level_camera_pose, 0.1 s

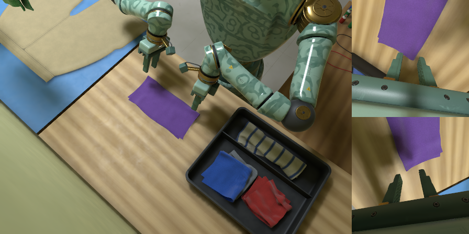R -85 859 593, -22 93 -28, -62 -36 -70, 36. L 86 869 443, -21 94 -29, 43 35 83, 31. Base. Camera 933, 1 91 41, 100 -1 0
R479715398478593472438464430036 L522717361479594471543535583031 B500500500

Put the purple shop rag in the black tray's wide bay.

R476712399482595476436470429041 L519716361483595475531530590034
